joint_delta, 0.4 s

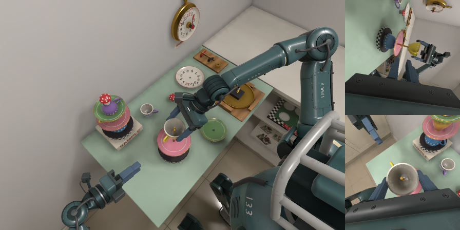R joints 139 31 -124 114 -51 35 -4, 429 -6 991, 24 56 -79, 92 -40 0, 75. L joints 72 70 -72 101 -24 64 10, 433 178 962, -4 -97 -26, -1 -26 97, 18. Torso joints 264. Base. Camera 229 232 1608, 34 -38 -86, -73 -68 1

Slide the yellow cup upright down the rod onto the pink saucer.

R482464425532459394515490 L499500500500500500499500 T501 B500500500
